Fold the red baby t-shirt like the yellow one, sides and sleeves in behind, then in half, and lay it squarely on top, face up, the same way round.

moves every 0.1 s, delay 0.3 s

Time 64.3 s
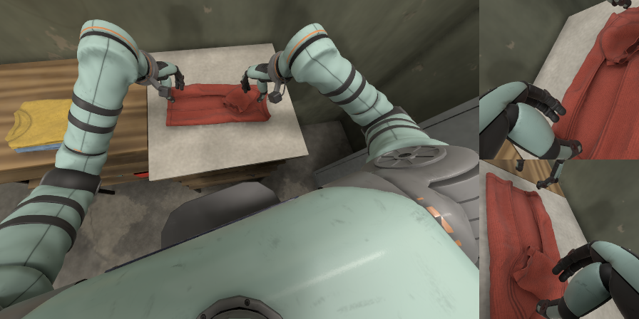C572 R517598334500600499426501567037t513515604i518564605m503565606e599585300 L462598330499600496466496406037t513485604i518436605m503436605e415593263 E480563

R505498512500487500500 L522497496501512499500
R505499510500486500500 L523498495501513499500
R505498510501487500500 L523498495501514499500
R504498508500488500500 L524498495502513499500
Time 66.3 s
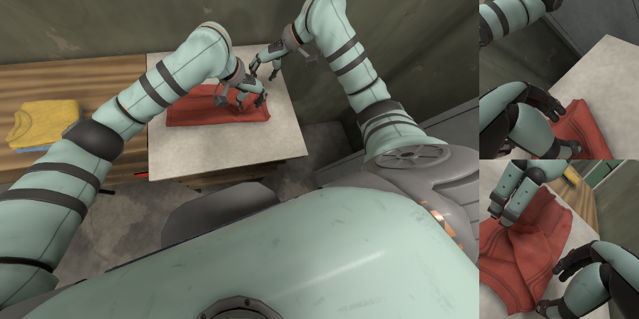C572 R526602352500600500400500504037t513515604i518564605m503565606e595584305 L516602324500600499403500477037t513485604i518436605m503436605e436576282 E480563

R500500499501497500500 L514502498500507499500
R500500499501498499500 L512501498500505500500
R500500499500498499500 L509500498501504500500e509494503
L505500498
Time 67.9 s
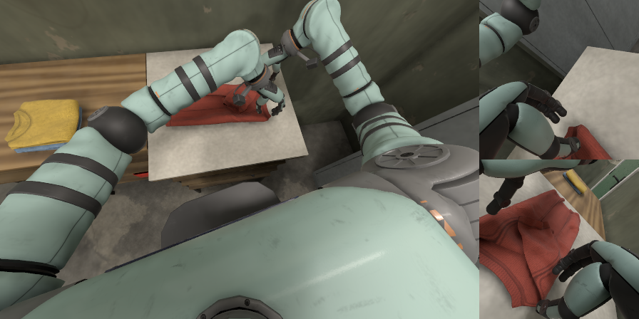C572 R526608353496600499400496495037t513515604i518564605m503565606e593587303 L528608323497600500400497505032t513483604i518438606m503438605e448571284 E480563

R499507499500500501500 L500506499501503501500e505496501
R499506499500500501500 L499505499500501501500e503497500
R499504499 L499505499e502497501
R499503499 L499504499e501497501
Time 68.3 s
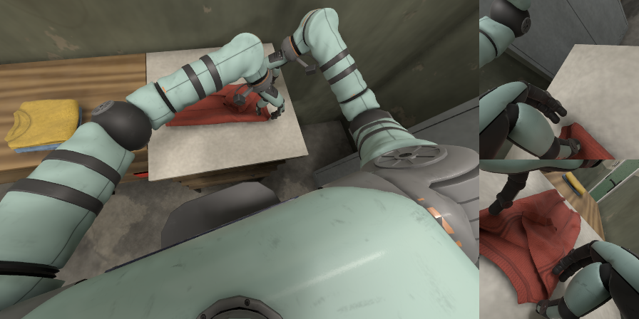C572 R527612354493600500400493495037t513515604i518564605m503565606e593590301 L529612323493600501401493514033t513483604i518438605m503438605e451569285 E480563

R500502499 L499502498e501497501
R500501498 L499501498e501496501
Le501498501
hold
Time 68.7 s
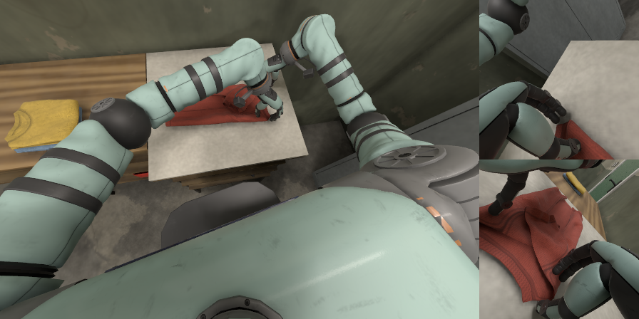C572 R527614354492600500400492495037t513515604i518564605m503565606e592591300 L529614323493600501401492514033t513483604i518438605m503438605e451567286 E480563

hold
hold
R500499499 L500499499
R500501499 L500500498e502497501
R499502499 L499501498e501495502
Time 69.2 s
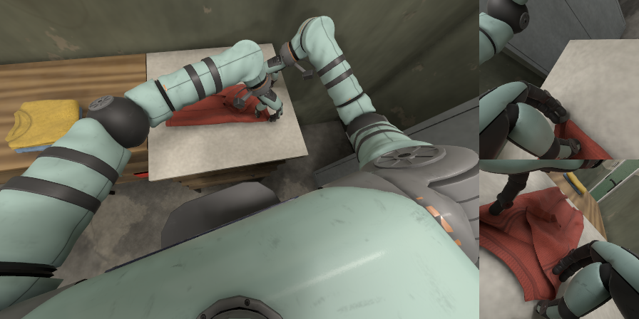C572 R527615354492600500400492495037t513515604i518564605m503565606e592592300 L528615323493600501401493514033t513483604i518438605m503438605e450567286 E480563

R499501499 L499502499e501496502
R499501498m500500499 Le502497501
R500501498 L499500499
hold
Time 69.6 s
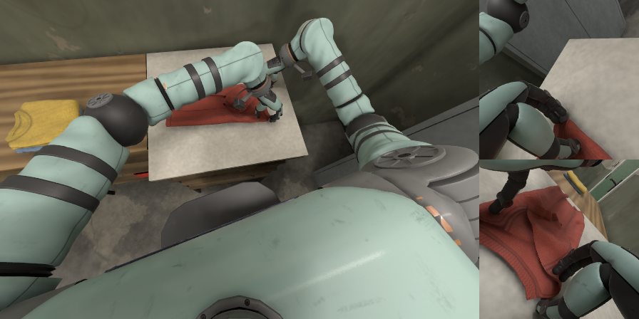C572 R527616354492600500400492495037t513515604i518564605m503565606e592592300 L529616323492600501401492514033t513483604i518438605m503438605e450565286 E480563

hold
Ri500499500m500499500
hold
R499500499t501502500i500498500m500498500 Lt500498500i500502500m500502500
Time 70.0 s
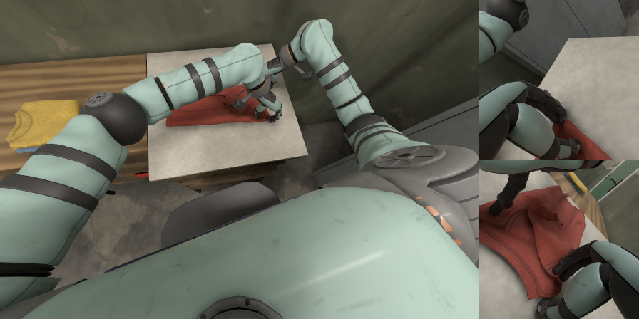C572 R527616354492600500400492495037t512515604i518564605m503564605e592592300 L529616324493600501401493514033t513483604i518438605m503438605e450565287 E480563

R498500499t501504500i500496500m500496500 L498500499t500496500i500504500m500504500e500496502
R497500499i500496500 L497500499m500504500e498494503
R496500499t500504500i500496500m500496500 Lt500496500i500504500m500504500e498495502
R496500499t500504500i500496500m500496500 L496499500t500496500i500503500m500504500
R496500499t500504500i500496500m500496500 L496499500t500496500i500503500m500504500
R496500499t500504500i500496500m500496500 L497500499500500499500t500497500i500503500m500504500
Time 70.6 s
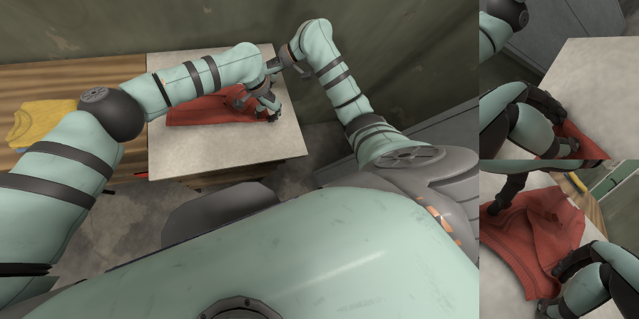C572 R526616354492600500400492495030t513517604i518560605m503560605e591592300 L528616323492600501401492514026t512480604i518441605m503442605e449562288 E480563

R496500499500500499500t500504500i500496500m500496501 L497500499t500497500i500503500m500505500
R496500499t500504500i500496500m500496501 L496500499t500497500i500504500
R497500499t500505500i500496500m500496500 L496500500t500497500m500505500
R497500499t500505500i500496500m500496500 L496500500t500497500i500504500m500505500
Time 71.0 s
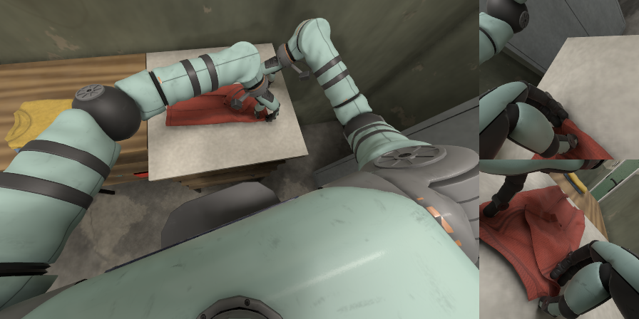C572 R524616354493600499400493495022t513520604i518555605m503555605e591592301 L527616324493600501401493514018t513476604i518445605m503447605e448562288 E480563

R496500499t500505500i500496500m500496500 L496500499500500499500t500497500i500504500m500505500
R496500499t500505500m500496501 L497500499t500497501m500505500
R498500499500500499500t500505500i500497501m500497501 Li500504500m500505500
Rt500505500i500497501m500496501 Lt500497500i500504500m500506499
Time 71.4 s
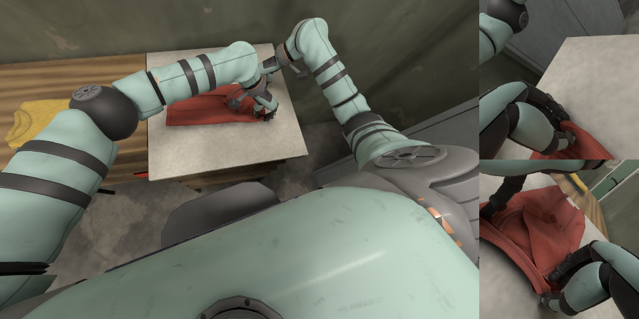C572 R523616354493600499400493495012t513525605i518550605m503550604e590592301 L525616324494600501401494514009t512472604i518449605m503452605e447563288 E480563

Rt500505499i500496500m500496500 Lt500495500i500505500m500507499
Rt500506500i500494500m500495500 Lt500494500i500505500m500507499
Rt500506500i500494499m500495500 Lt500499500i500506500m500507499
Rt500507500i500494499m500495500 Li500507499m501503498
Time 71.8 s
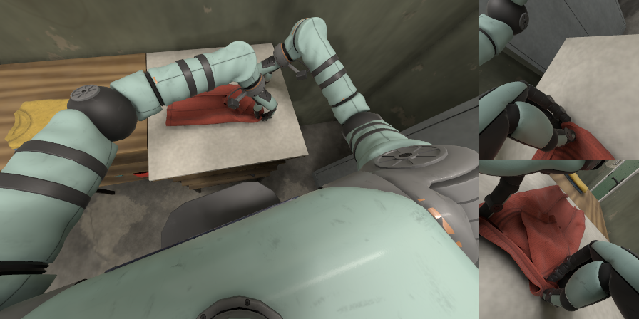C572 R523616354493600500400493495004t513529605i518546606m503545605e590592301 L525616324494600501401494514004t513470605i518452606m503456606e446563288 E480563

Rt500505499i500496499m500499500 Li500508498m501502498
Rt500514496i499492498m500495498 Lt500491498i499505499m501505498
Rt501522492i498487495m501492496 Lt501483495i498508497m501508497
Rt502526489i498485493m501491495 L498501500t502477492i498512495m501510496
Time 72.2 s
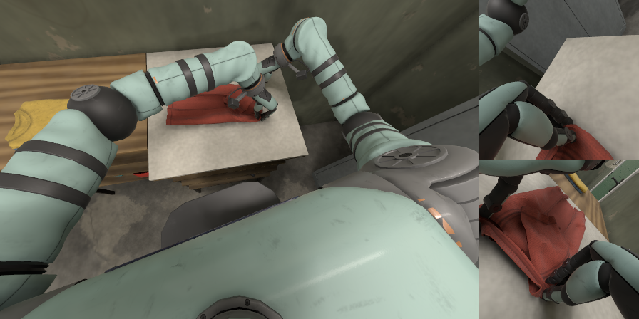C572 R523615354493600500400493495001t513530606i518543606m503543606e590592302 L525616324494600501401494514002t513472605i519457606m503458606e447563288 E480563

R499499499 L497498499t502475490i498513494m501510495
R498495499500500499500 L497495499500500499500
R496492499i499485493 L496491499t502474490
R495489498 L495488498500499498500i495508496
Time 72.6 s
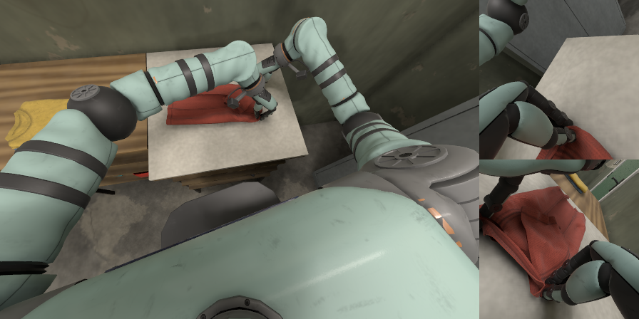C572 R523615354493600499400493495000t513531606i517543606m503543606e590592302 L525615324494600501401494514000t513471606i520460605m505459607e446562288 E480563

R494486497501500499500e495496506 L495486497500499498500
R493485497501499499500t502524490e494495507 L494486497500499498500
R493484498500499499500e495493509 L492485498499499498500
R492484498 L491484498499499498500
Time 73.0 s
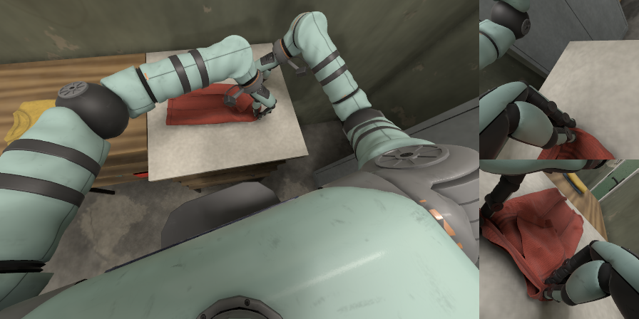C572 R521612353495600500400495495000t513532606i519542606m503542605e589590303 L523611323496600501401496513000t512471606i521462604m506459607e442561288 E480563

R491484498500500499500 L491483498500498498500
R490482498500500498500 L490483498500498498500
R488482498500499498500 L488483497500499498500e486491500
R487482497500499498500 L486482497499499498500
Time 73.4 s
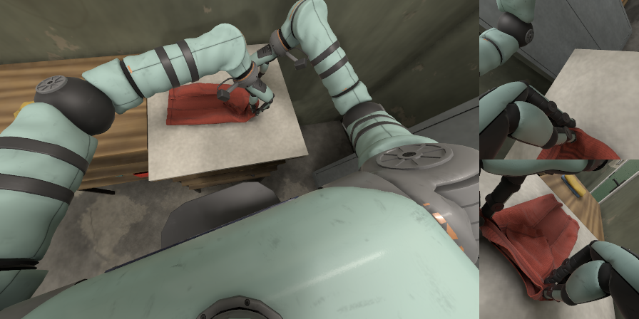C572 R517605353496600500400496494000t514532606i520542605m503542605e588587307 L520605323499600500401499511000t512471606i521462604m506459607e437558288 E480563

R486481497500500498500 L485482497499498498500
R485482498500500498500 L485483497500498498500
R484483498501499498500 L484483497500498497500
R484484498501499498500 L483485498
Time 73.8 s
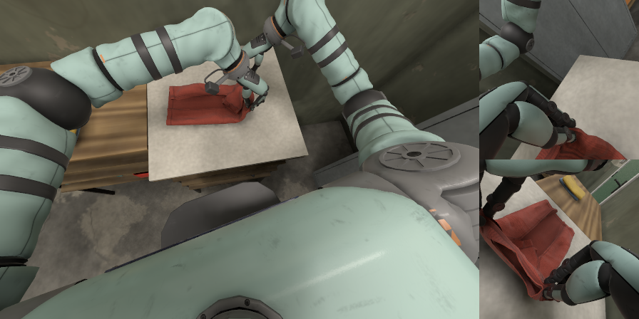C572 R512598352500600500400500493000t514532606i520542605m503542605e585582312 L514597323502600500400502509000t512471606i521462604m506459607e429555288 E480563

R483486497 L483487498499499498500
R483487497500500498500 L483487497499498497500
R483488497 L483489497500498497500
R483489497500499498500e482495508 L483490497500498498500
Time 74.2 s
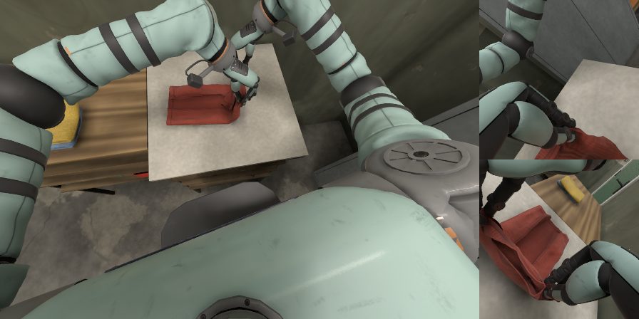C572 R505591352503600500400503492000t514532606i520542605m503542605e580577317 L507591322506600499400506506000t512471606i521462604m506459607e421553286 E480563

R484490497501499498500 L483491497500498498500
R484491497501500498500 L483491497500499498500
R485492497 L485492497500499498500
R486493498500499499500 L486494497
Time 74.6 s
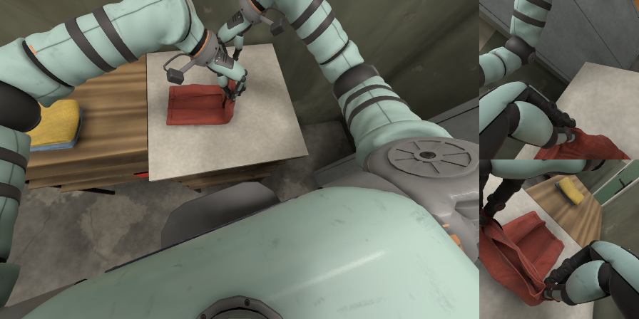C572 R498587351506600501401506491000t514532606i520542605m503542605e574573321 L500587321510600500401510503000t512471606i521462604m506459607e414552283 E480563

R487494498500499499500 L487495498499499499500
R488495497500500499500 L488495498499499499500
R490496498501500499500 L490496498500499499500
R493497498 L492497498500499499500
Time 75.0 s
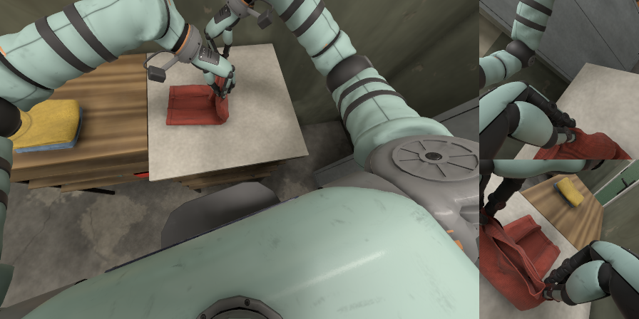C572 R492585350508600501401508490000t514532606i520542605m503542605e568571323 L494585321512599500401512501000t512471606i521462604m506459607e408552280 E480563

R496497498500500499500
hold
L500498499
hold
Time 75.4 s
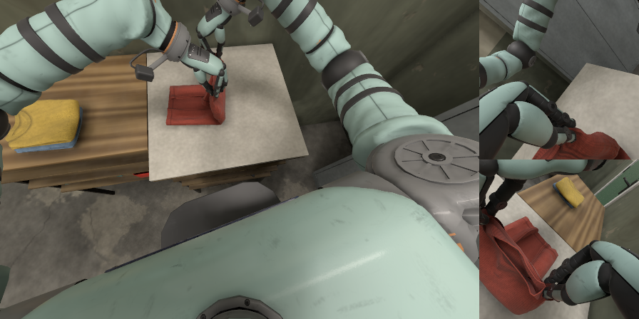C572 R489584350510599501401510491000t514532606i520542605m503542605e565569325 L491584321514599499401514500000t512471606i521462604m506459607e405552279 E480563

hold
R497499499 L497499498501500499500
R493499499 L493500498
R491500498500500499500 L491501498500499499500
R490500498 L490500498
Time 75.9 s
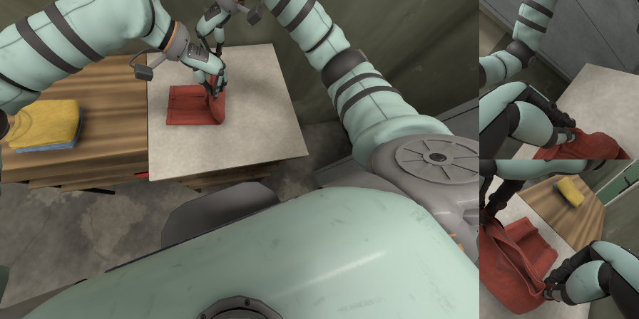C572 R488584350510599501401510491000t514532606i520542605m503542605e565569325 L491584321514599500401514500000t512471606i521462604m506459607e405553278 E480563

R489501498501500499500 L488501499500500499500
R488502499501500498500 L487502499500500498500
R486502499 L486503498500499498500
R485503498500500499500 L485503498500499498500
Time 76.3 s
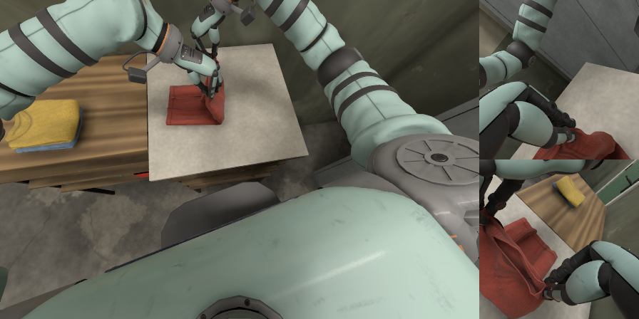C572 R485585350511599501401511491000t514532606i520542605m503542605e561569325 L487584320515599500401515499000t512471606i521462604m506459607e402554276 E480563

R485504498500500498500 L485504498500499498500
R485504498501500498500 L484505498500499498500
R484506498501500498500 L484506498500499498500
R485507499501500498500 L484507498500499498500
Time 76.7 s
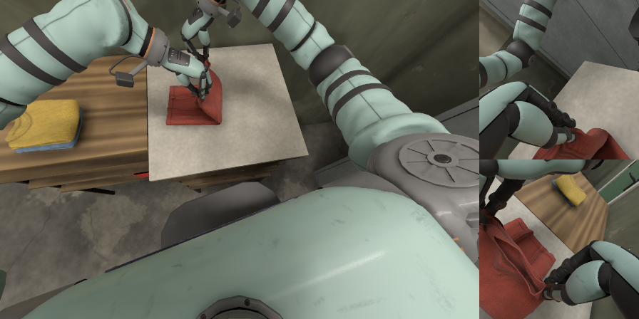C572 R478587350514599501401514491000t513532606i520542605m503542605e554568326 L480586320519598500402519498000t512471606i521462604m506459607e397557272 E480563

R485507498501500498500e481504497 L485508498500499498500
R485508498 L485509498500499498500
R486510498500500499500 L485510498500499498500
R487511498500500498500 L486511498500499499500
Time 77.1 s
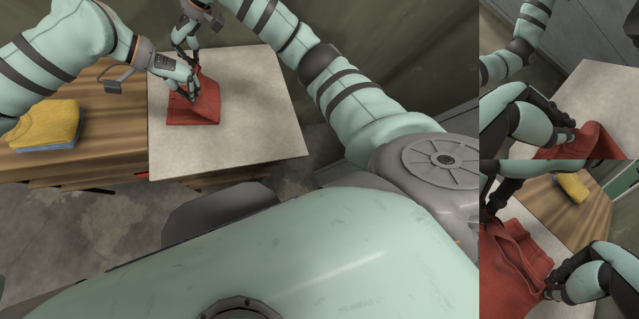C572 R472590350517598502402517491000t513532606i520542605m503542605e547568325 L473590320522598501402522497000t512471606i521462604m506459607e393561267 E480563

R487512498501500498500 L486512498500498499500
R487512498 L487513498500498498500
R489512498501500499500 L489513498501499498500
R490512498 L489512498501499499500
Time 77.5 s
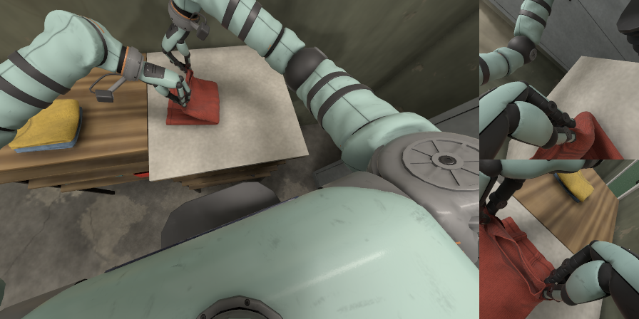C572 R465595349520598502403520491000t513532606i520542605m503542605e541570323 L467595320525597501403525495000t512471606i521462604m506459607e390565262 E480563

R491511498500500499500 L490511498500499499500
R491510498500499498500 L491511498500499498500e498505494
R492509498 L492510498
R494509499501500499500 L493509498500499499500
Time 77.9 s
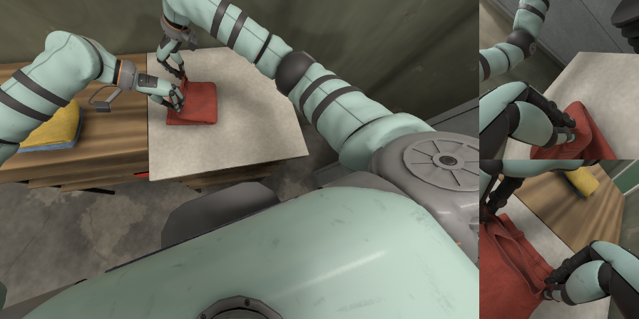C572 R460601349522598502403522491000t513532606i520542605m503542605e536571322 L461601319527596502404527493000t512471606i521462604m506459607e388569257 E480563

R495508498 L495508499500499499500
R496506499501500499500 L496507499500499499500
R497505499 L496506499
R497504499 L497504499
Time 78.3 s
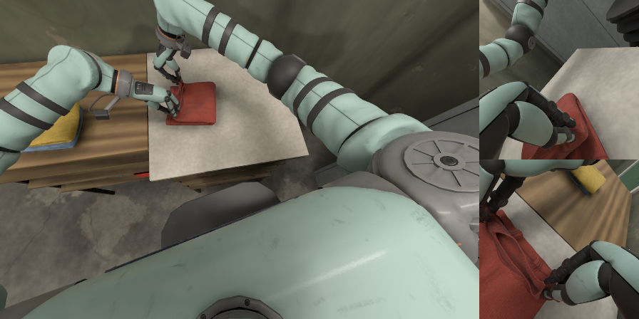C572 R456607349524597503404524490000t513532606i520542605m503542605e531572320 L458606319530595502405530492000t512471606i521462604m506459607e387571255 E480563

R499502499500500500500
hold
L501499499
hold
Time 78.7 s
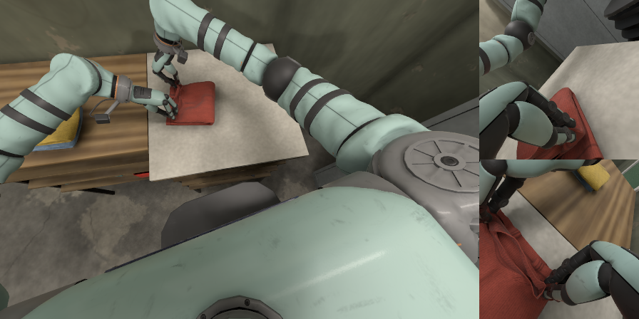C572 R454609349525597503404525490000t513532606i520542605m503542605e529572319 L456609319530595503405531491000t512471606i521462604m506459607e387573254 E480563

hold
hold
R502498499
R503498500 L502498500
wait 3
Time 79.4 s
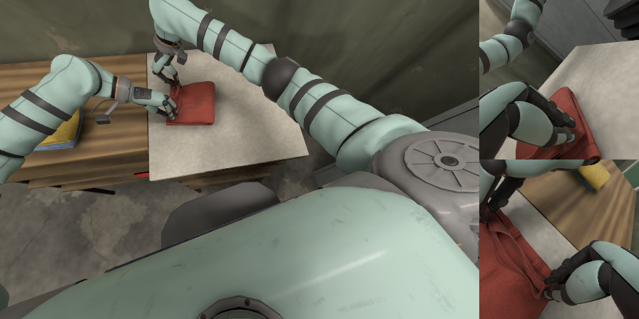C572 R455609349525597503404525490000t513532606i520542605m503542605e530572319 L456609319530595503405531491000t512471606i521462604m506459607e387573254 E480563

R501499499500500501500 L501499499500499501500
R502500499499500503500 L501500499500499503500
R502501499499500505500 L501501499500500506500
R502501499500500507500 L502500499499500507500
R502501499499500508500 L502501498499500508500
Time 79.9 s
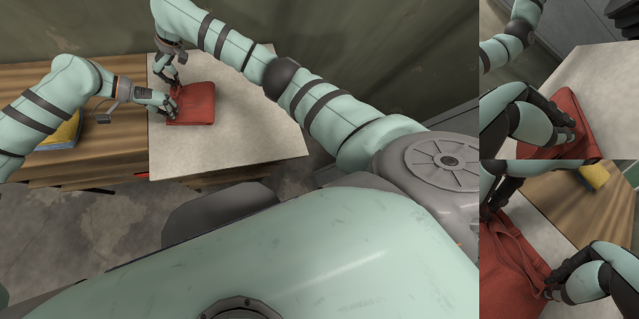C572 R455610349524597503404524490000t513532606i520542605m503542605e531573319 L456609319529596503405529490000t512471606i521462604m506459607e387572254 E480563

R502501499499500508500 L502502498499501508500
R502502499499500507500 L501502499499500508500
R502502499500500507500 L501501500500500508500
R502501500500500506500 L501500499500500506500
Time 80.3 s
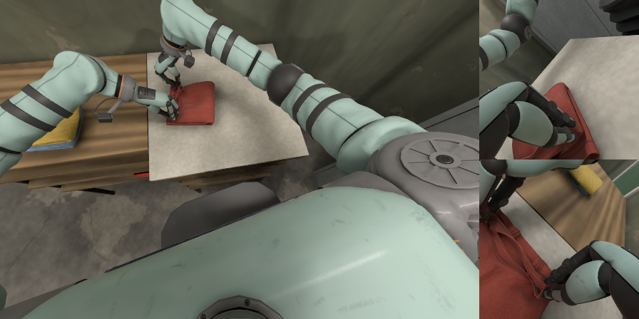C572 R455611349514599501402514490000t513532606i520542605m503542605e535577319 L456611319519598502402519490000t512471606i521462604m506459607e388569257 E480563

R501500499499500504500 L502500499500500504500
L501500499499500503500
R501499499500500501500
L500498499500500500500
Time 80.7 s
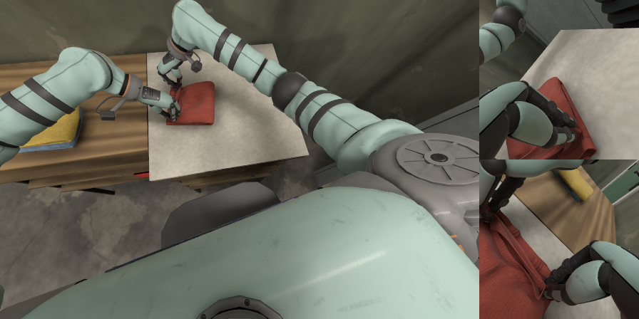C572 R455612349504600501401505490000t513532606i520542605m503542605e538580318 L456612319509600501401509490000t512471606i521462604m506459607e388566259 E480563

hold
L501499499
hold
hold
